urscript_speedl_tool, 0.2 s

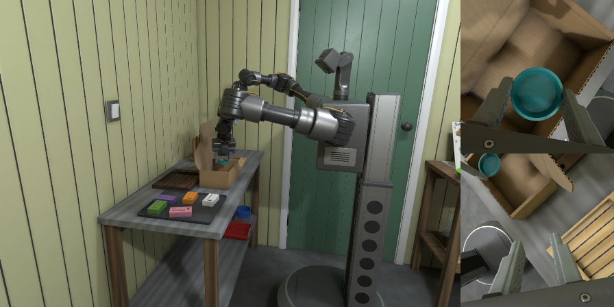R 15 245 1625, -19 90 -40, -74 14 66, 30. L -38 396 1390, -6 92 40, 99 0 17, 56. Base. Camera 522, 0 25 97, 100 0 0

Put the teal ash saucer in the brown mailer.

speedl(in_tool([0.002, 0.002, 0.001, 0.00, 0.00, 0.00]), a=5) # right
rq_move(184) # right
speedl(in_tool([0.162, 0.004, 0.082, -0.09, -0.01, 0.14]), a=5) # left
rq_move(148) # left
set_base([0.000, 0.000, 0.00])
